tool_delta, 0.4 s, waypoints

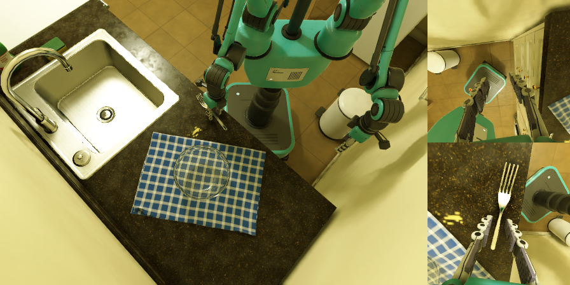R 48 1030 526, 1 100 -1, 80 0 60, 31. L 522 941 369, 0 100 0, -62 0 -78, 50. Camera 1220, 4 93 36, 100 -4 0

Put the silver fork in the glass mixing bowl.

R500500500500500500469 L500500500500500500500
